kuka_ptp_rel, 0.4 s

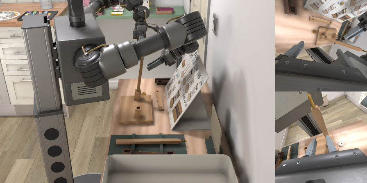R joints 109 3 -119 89 -26 73 -130, 364 44 204, -81 22 -54, 34 93 -12, 32. L joints 108 65 -98 129 -56 35 153, 375 234 206, -17 -62 -76, -19 -74 64, 110. Torso joints 655. Base. Camera -36 -1347 840, 21 86 -47, 97 -25 -3

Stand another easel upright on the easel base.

R: PTP_REL {A1 1.01, A2 14.31, A3 4.20, A4 15.50, A5 -11.10, A6 -10.31, A7 27.81}
L: PTP_REL {A1 -0.05, A2 0.18, A3 -0.09, A4 -0.18, A5 -0.07, A6 0.14, A7 -0.39}
